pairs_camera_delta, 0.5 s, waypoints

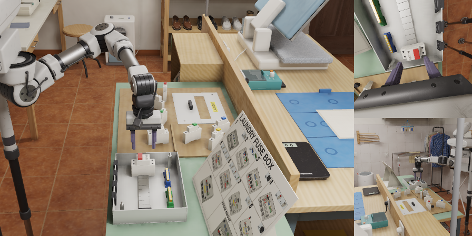R -112 90 1358, -3 86 50, -99 3 -10, 55. Base. Camera 881, 4 -87 -50

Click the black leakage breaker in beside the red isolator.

position x=+28 y=-93 z=+83 rotation rx=+0.6 ry=-4.0 rz=-2.0 | base forward=+0 left=+0 turn_left=+0.0
